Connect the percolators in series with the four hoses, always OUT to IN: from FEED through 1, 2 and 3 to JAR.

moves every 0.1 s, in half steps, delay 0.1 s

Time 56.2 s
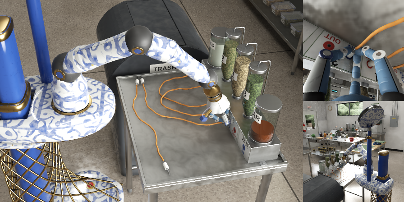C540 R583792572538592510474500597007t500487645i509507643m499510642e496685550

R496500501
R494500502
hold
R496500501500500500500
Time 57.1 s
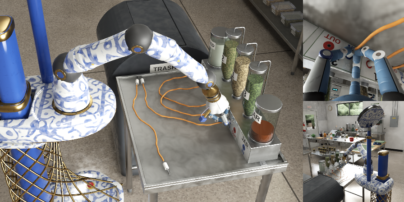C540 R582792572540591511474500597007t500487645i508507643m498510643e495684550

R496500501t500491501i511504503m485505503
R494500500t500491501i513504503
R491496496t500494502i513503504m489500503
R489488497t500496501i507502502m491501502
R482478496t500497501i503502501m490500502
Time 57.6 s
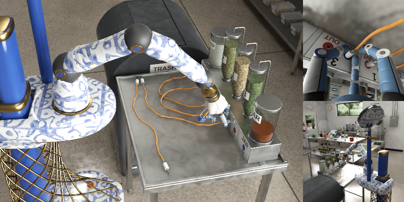C540 R581791572540591511474500596026t500478646i519511646m486513645e495683550

R469462494500494500500t500497500i502502500m493501501
R455450494500488500500m497500500
R438452508500478500500
R423462531500468500500e449458479
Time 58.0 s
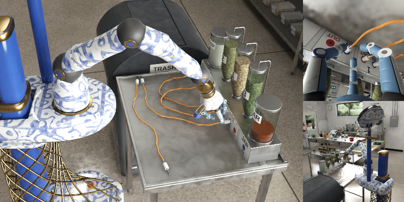C540 R575784571540591512470500595036t500474647i522513647m477513647e488676547

R422482554501462502500e461468488
R424498572501460502500e476482494
R426506578501460502500
R426506578501460502500
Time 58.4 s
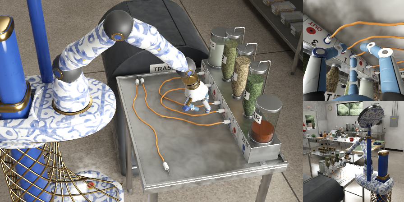C540 R558779581535591522446501584036t500474647i523513647m478513647e479668545

R424506581501460502500
R426506580502462499500
R426506580502462499500
R424506579501462502500
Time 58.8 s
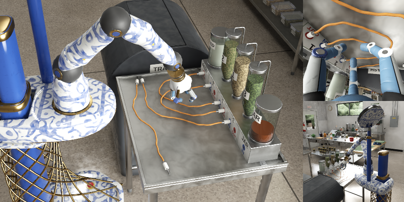C540 R542781599528591530425501566036t500474647i523513647m478513647e477666547

R426506578501462502500
R428506580501462502500
R426506580502460501500
R426506578502460501500
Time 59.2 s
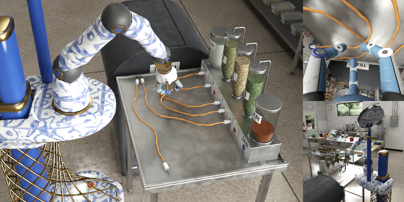C540 R525782616518591537409501542036t500474647i523513647m478513647e478665551

R426506578500462500500
R428508578500462500500
R428512578501462502500
R433516572501464502500
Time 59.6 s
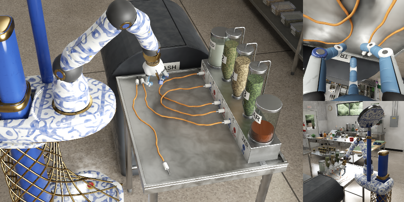C540 R509784633507591540401501514036t500474647i523513647m478513647e482666559

R447522556500472500500
R463524539502480499500
R482514519
R495504505501496502500
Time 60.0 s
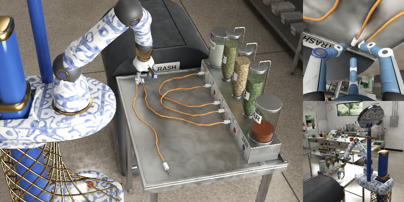C540 R497788646497591541400501492036t500474647i523513647m478513647e487669569

hold
R501500498500500500500
hold
R502500501
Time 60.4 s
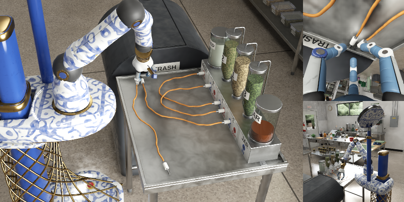C540 R496789646496591541400500491036t500474647i523513647m478513647e488670569

R512510505502492499500
R519520509502486499500
R519528507502488501500
R512532507502492499500
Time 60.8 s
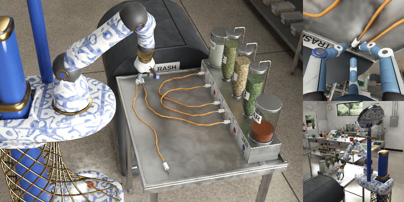C540 R498791647494591541401500485036t500474647i523513647m478513647e491674568

R511530503
R513522503
R515508502500500500500
R519496503
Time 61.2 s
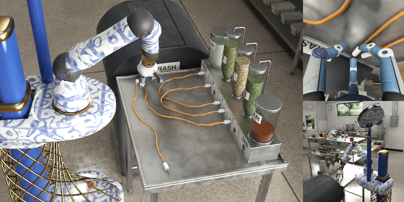C540 R501797648493591542402500482035t500474647i520514646m478513647e496680569

R513478503i504499501
R500462500500502500500i505499501
R489458497498504499500i502500500
R485464498498504499500
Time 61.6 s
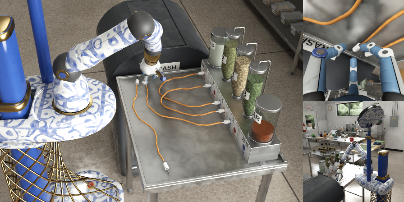C540 R503793649493591542402500482036t500474647i523513647m478513647e496679566

R489478499i499500500
hold
hold
hold
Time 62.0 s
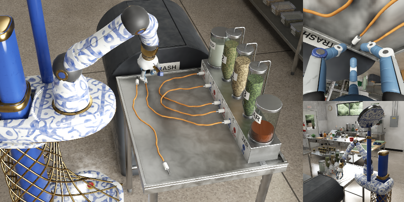C540 R501788648494591541401501484036t500474647i523513647m478513647e492675565

R498520501501504502500
R494540500501508502500
R494548500500508500500
R494544500500506500500t500504500i497499500m502499500
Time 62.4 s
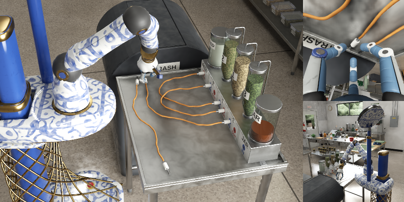C540 R501792648494591541401500487036t500474647i523513647m478513647e493676568

R498532499t500506500i496498500m504498500
R500518500500502500500i496498500m504498500
R500514500t500506500i498498501m504498500
R501514502t500506500i499498502m504498500
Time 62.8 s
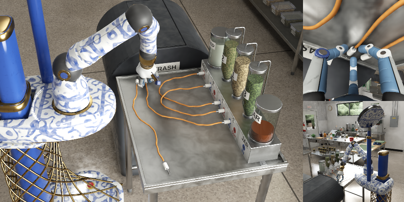C540 R500799648495591541401499489026t500479647i516511645m480511647e495677574

R501516504t500506500m504498500
R501520502t500505500i502499503m504497500
R498520501t500506497i498496499m508495496
Rt500520489i482486487m526484483
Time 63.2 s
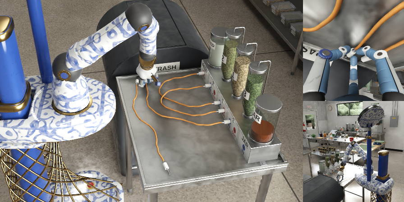C540 R500800648496591542401501490016t500485647i510509644m483511647e494677575

Rt500532478i469479470m538477465
Rt500535475i467477465m537476462
Rm531476466
Ri469478467m529476467
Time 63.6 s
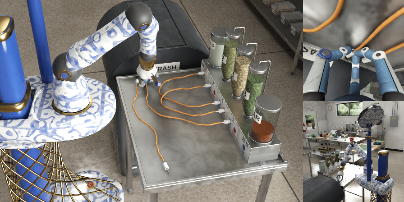C540 R501800649497591542401502490007t500486645i506508642m496510642e494677576

R494512500
R497494497497504505500
R504472493497508505500
R520450488501520502500t500532478i471479470m527477470
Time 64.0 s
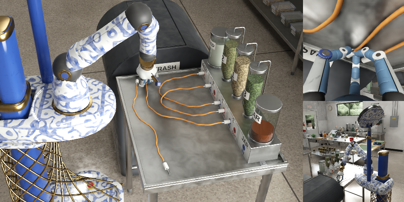C540 R501800648497591541400500491006t500487644i506508642m496510642e494677576

R532444479500532500500t500527484i476482478m522479478
R541456474500536500500t500525486i478483481m520481481
R549470468500536500500t500525485
R555484464500538500500
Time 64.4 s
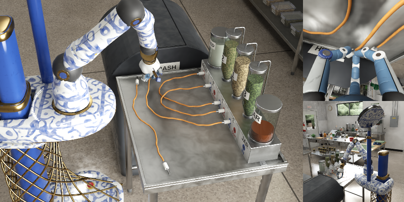C540 R507790644505591541401500511007t500486645i506508642m496510643e487669570

R556494462500538500500
R556498462500536500500
R556498462500536500500
R558496462500538500500
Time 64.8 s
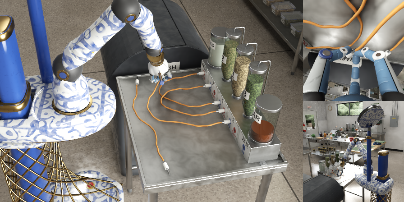C540 R519788636516591539408499538007t500486645i506508643m496510643e484666570

R558496462499538498500t500527483i476482478m522480478
R557498460499538498500t500525484i478483480m520481480
R556498462500538500500t500527483i476482478m522480478
R557500464498536501500t500530480i473480474m525478474
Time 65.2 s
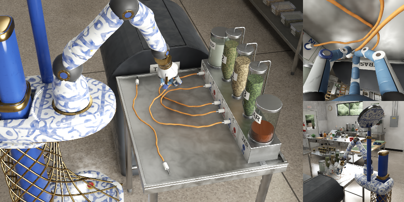C540 R532787628526590533422499563007t500486645i506508642m496510643e482665572

R560504467498536499500t500526484i478483480m520481480
R561510471499538498500t500527483i476482478m522480478
R561514473499538498500t500530480i473480474m525478474
R562518477499536498500t500533477i470478469m528476469
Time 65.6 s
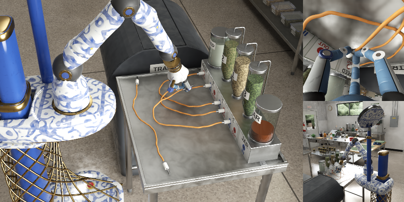C540 R545788620534591525442499582007t500486645i506508642m496510643e483666578

R559520482500534500500t500534474i469478466m529475466
R546520487498528501500
R531516494498520499500t500532477i471479470m528476469
R516508498499512498500t500529480i474480474m525478474
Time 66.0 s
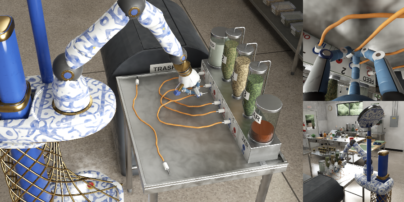C540 R558792616539591516464499593006t500487645i506508642m496510643e488671585

Rt500526484i477482479m521480479
Rt500525485i478483481m520480481
hold
hold
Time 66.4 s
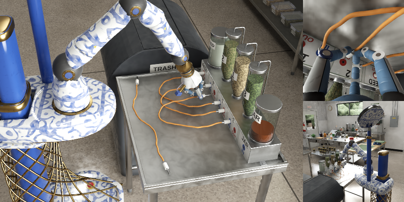C540 R560793616541590514469499595007t500487645i506508642m496510643e488672588

Rm521481480
R503496505499500502500
R512492513497500505500
R518492514497500505500
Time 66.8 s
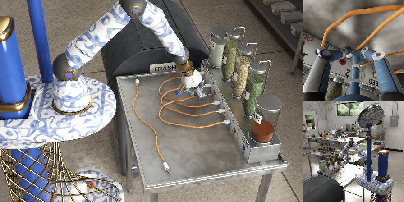C540 R560793616539591513469500595007t500486646i506508643m496510643e488672588

R519494509
R520498505e507510504
R520500505
R522500506
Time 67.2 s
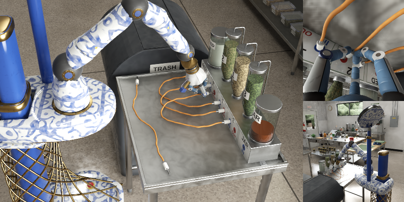C540 R565792618538592512469500595007t500486646i506508643m496510643e490674588

R524500506
R526500505t500527483i476482478m522480478
R531498508t500530479i472480473m525478473
R533498508t500533476i469478468m528476468
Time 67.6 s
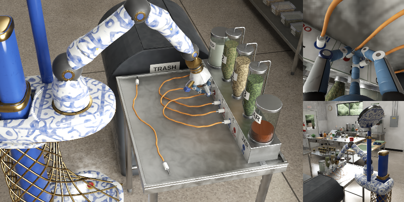C540 R569792619537592512469500595007t500486645i507508643m496510642e492677588

R540500510t500534475i468477466m529475467
R534502510
Rm528475467
R522500506
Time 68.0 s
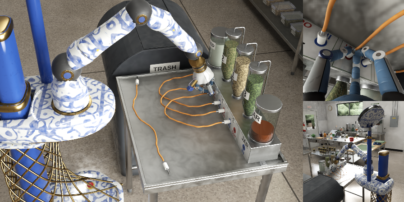C540 R572792620537592511470500595007t500487645i507508643m498510642e494680588

hold
hold
R511500503
R501500502
R496500501
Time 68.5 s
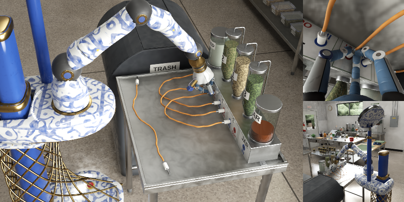C540 R572792620537592512470500595007t500487645i507508643m497510642e494679588

R494500500
Rm529475466
hold
hold
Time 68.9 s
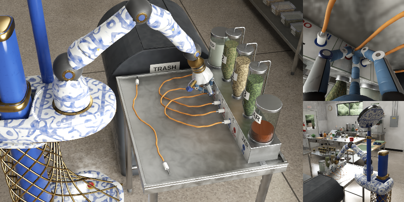C540 R571792620538592512469500595006t500487645i506507643m496510643e493678588

R498500501t500531478i471480471m528479470
Rt500517490i485488488m514488487
R498500501t500498499i505499501m495499500
Rt500491502i513504504m487504504
R493498498t500491501i515504504
R491496496t500494501i514503504m489500503
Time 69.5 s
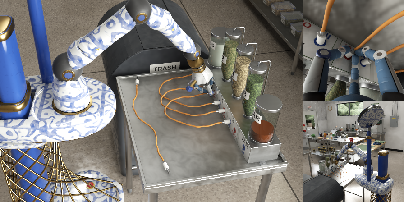C540 R571792620538592512469500595016t500481646i511509644m489511645e493678588

R486488495t500496500i509502502m493499501
R480480495i503501500m495499500
R469464494500506500500t500497500i502502500m495502500
R460452488500512500500
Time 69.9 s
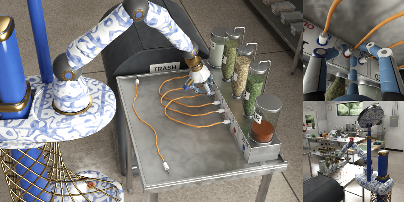C540 R567788619538592512469500595032t500476646i522512647m481511646e491675588

R448452470500522500500
R445460451498534501500
R453480432498538501500
R462498419500540500500
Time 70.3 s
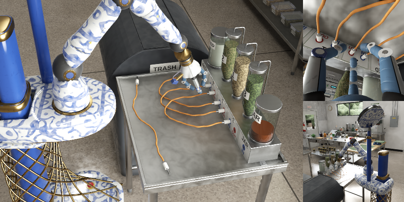C540 R557779611541591504488500599036t500474646i523513647m477513647e479664590

R467506409501540502500
R467504409499540502500
R465504410498540501500
R466504412498540501500
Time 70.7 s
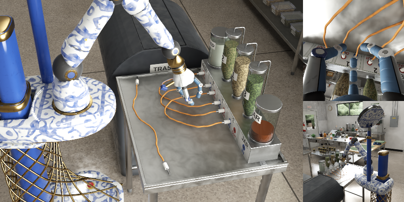C540 R549780591540591493518500598036t500474646i523513647m477513647e473660590

R466506412498538501500
R468506411498540501500
R468506411498540501500
R467506409498540501500
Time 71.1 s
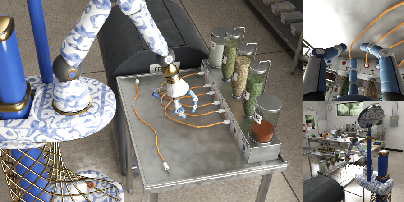C540 R542781572536591482546500589036t500474646i523513647m477513647e471659591

R465506410498540501500
R466504412498538501500
R468504411498538501500
R468506411498540501500
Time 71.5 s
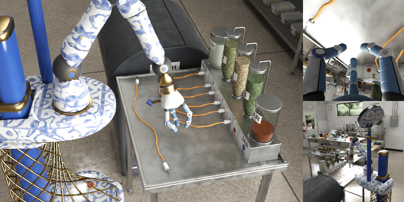C540 R534782552529591472570500572036t500474646i523513647m477513647e472659589

R468506411498540501500
R468506411498538501500
R468512413500538500500
R469518417500538500500
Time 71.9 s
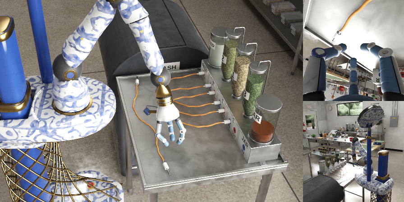C540 R527784532520591464588500548036t500474646i523513647m477513647e476661584

R476522436498530501500
R484522457498522501500
R492512479
hold
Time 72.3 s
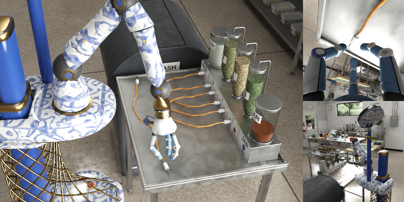C540 R522788519512591461596500529036t500474646i523513647m477513647e482665579

hold
hold
R499520502
R497538505
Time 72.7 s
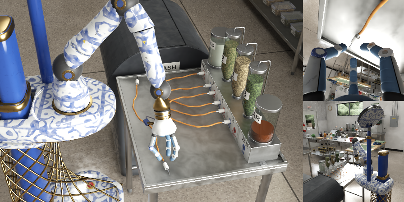C540 R522789519512591460596500529036t500474646i523513647m477513647e483665579

R499544504499498498500
R497540505t500503500i497498500m502499500
R497528503500498500500t500505500i495497500m504498500
R501516502
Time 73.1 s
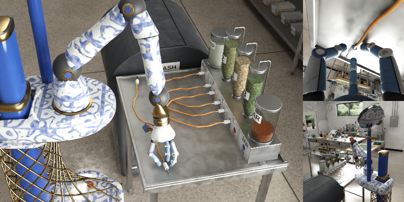C540 R522798520513591460595500530033t500475646i520512646m478513647e488671579

R500512500t500505500i498498501m504497500
R499514498t500505500i499498502m504497500
R499514498t500505500i500499502m504497500
R499516498t500504500i502499503m505498500
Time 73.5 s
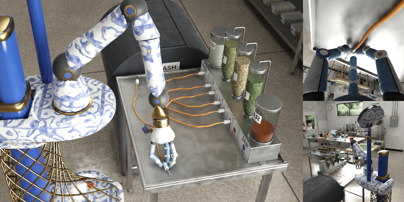C540 R522799521513591460595500531018t500481646i510508644m483510647e490672579

Rt500502501i506501503m505498500
R504516499t500512494i490491493m517490490
Rt500525485i475483479m531481475
Rt500535475i465477463m539476459
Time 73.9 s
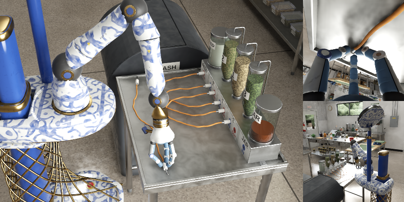C540 R521800520512591460595501530010t500484645i507507643m490508645e490673579

Ri468478465m533477464
Ri469478466m531477465
R508510500m531477466
R513494503501494498500
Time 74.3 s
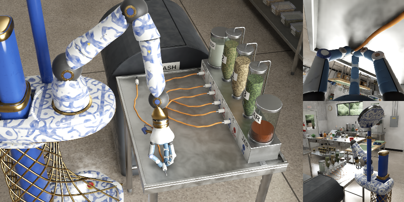C540 R521800520512591460595501530006t500485644i505506642m495508643e491673579

R519476503501490498500
R523464502501480498500t500531479i471479469m529478469
R530466504501468498500t500526484i475482477m524481477
R536476505499464498500t500524486i478483480m522482480
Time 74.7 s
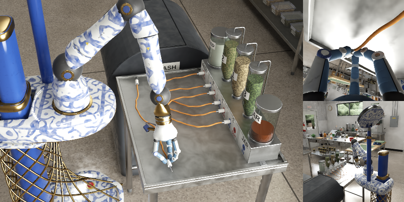C540 R526795521517591462591500541006t500485644i505507642m495508643e487670578

R541484507499462498500
R544490509499462498500i478483480
R545496506502464499500t500526484i476482478m524481478
R545498506502464499500t500525486i478483480m522482480
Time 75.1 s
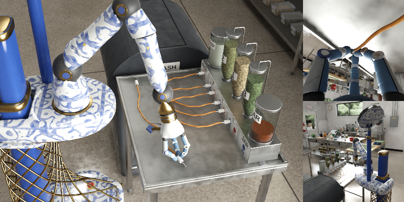C540 R535792523527591468576500565006t500485645i505506642m495508643e484666572

R545496504502462499500t500526484i476482478m524481477
R545496506500462500500m523482478
R545498506499464498500t500528482i474481475m525480475
R543498507501464498500t500527483i475482476m525481476
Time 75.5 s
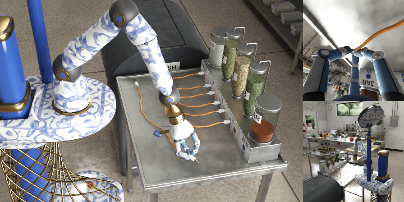C540 R545792524534591476555501583006t500485645i505507642m495508643e483667561

R543498507502462499500t500525486i478483480m522482480
R545498506502462499500t500528482i474481475m525480475
R547498506501462498500t500531479i471480470m528479470
R545498506501464498500t500534476i469478466m531477465
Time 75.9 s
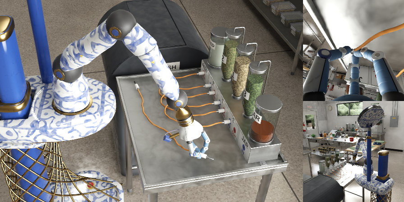C540 R555791526540591487530500595006t500485645i505507642m495508643e481669547

R545498506502464499500e495532437
R545500506500462500500t500533476e498538438
R545502506499462498500t500531478i471479469m529478468e498544438
R545504506501464498500t500526483i475482477m524480476e500552440
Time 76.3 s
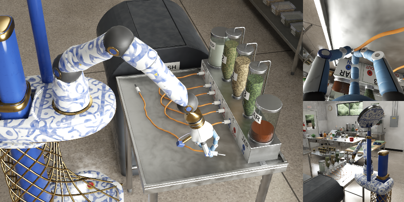C540 R565791528541591498503501600006t500485645i504507642m495509643e481676534

R545504506501464498500t500527483i475481476m525480475e504556447
R546506508501464498500t500526484i476482478m524481477
R543506507501464498500t500529481i473480473m527479473
R535506505499472498500t500524486i478483480m522482480
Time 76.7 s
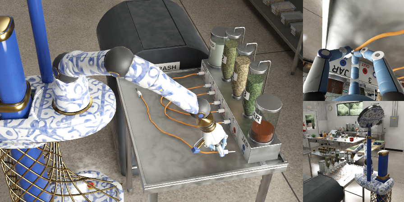C540 R575792530541591510476500597006t500485645i505507642m495509643e481688522

R523506502499482498500
R511504503500490500500
hold
hold
